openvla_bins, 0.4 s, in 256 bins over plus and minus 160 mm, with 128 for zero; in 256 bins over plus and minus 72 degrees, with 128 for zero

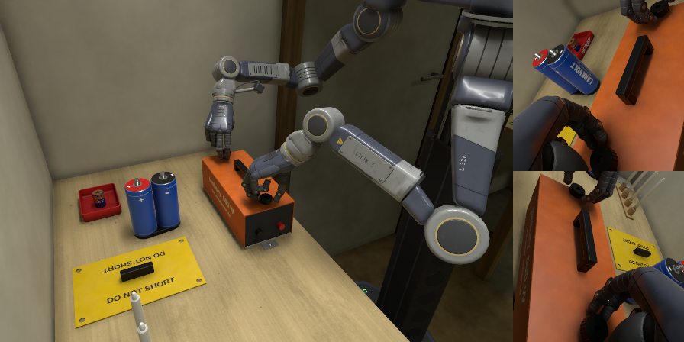R -91 -59 1034, -3 86 52, -8 51 -85, 35, tips 15 22 124, 24 72 126, 6 72 126, -10 40 63, -22 40 56. L 23 59 838, -2 85 52, 97 15 -21, 35, tips 15 -22 124, 23 -72 125, 6 -72 125, -10 -40 62, -22 -40 57. Base. Camera 611, 3 -86 -51

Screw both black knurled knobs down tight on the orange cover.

128 128 128 131 63 89 93 128 128 128 128 128 128 128 128 128 128 128 129 129 127 130 127 128 128 130 62 90 93 128 128 128 128 128 128 128 128 128 128 128 130 128 128 128 128 128 128
